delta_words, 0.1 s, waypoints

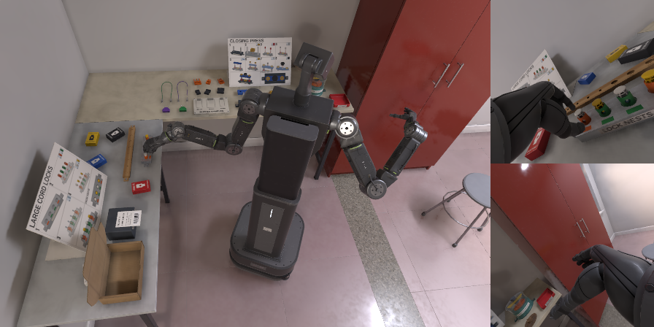R 810 983 1186, -44 32 84, 88 -1 47, 81, tips 13 -10 103, 18 89 104, 3 90 105, -11 90 102, -24 88 86. L -421 1248 1104, -40 91 -13, 83 42 36, 16, tips 13 -19 105, 12 -59 106, 6 -37 62, -8 -34 56, -18 -33 50. Base. Camera 1309, 5 77 64, 100 -6 0

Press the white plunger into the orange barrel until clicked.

R right 0 L right 1 down 4 tipnear 1 ccw 1 open 1t500500500i500500500m500500500r500500499l500500500 B500500500
